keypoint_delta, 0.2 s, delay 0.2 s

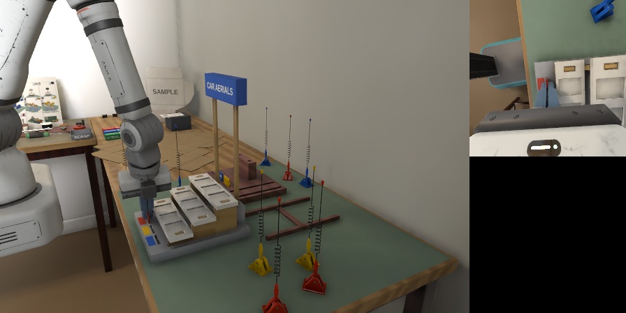R -220 389 716, -11 97 22, 90 0 44, 1. Base. Camera 431, 0 33 95, 100 1 0

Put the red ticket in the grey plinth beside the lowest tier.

R500506500504499502496499498 B500500500
